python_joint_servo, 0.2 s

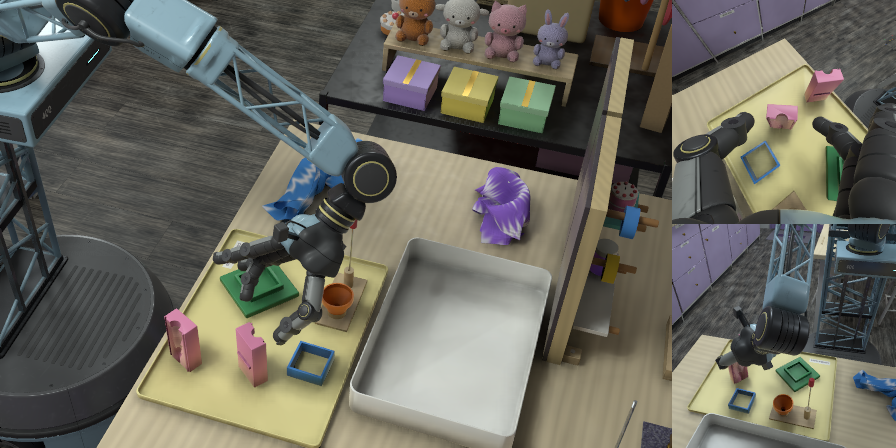R joints 33 57 29 75 120 -87 53, 714 -378 924, -45 -51 -73, -75 66 0, 80, tips 0 -53 176, 30 120 161, 0 50 178, -30 120 161. Torso joints 482. Base. Camera 1040 -1297 2029, -17 71 -69, 97 25 2
arm.servo_j([0.579, 0.996, 0.499, 1.316, 2.100, -1.525, 0.922])
arm.gripper.move(0.080)
arm.move_thumb(0.000, -0.053, 0.176)
arm.move_index(0.030, 0.120, 0.161)
arm.move_middle(0.000, 0.050, 0.178)
arm.move_ring(-0.030, 0.120, 0.161)
torso.move(0.482)
base.move(0.000, 0.000, 0.000)

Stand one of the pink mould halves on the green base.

arm.servo_j([0.589, 1.014, 0.488, 1.321, 2.088, -1.506, 0.923])
arm.gripper.move(0.072)
arm.move_thumb(0.000, -0.048, 0.176)
arm.move_index(0.030, 0.125, 0.157)
arm.move_middle(0.000, 0.045, 0.178)
arm.move_ring(-0.030, 0.125, 0.157)
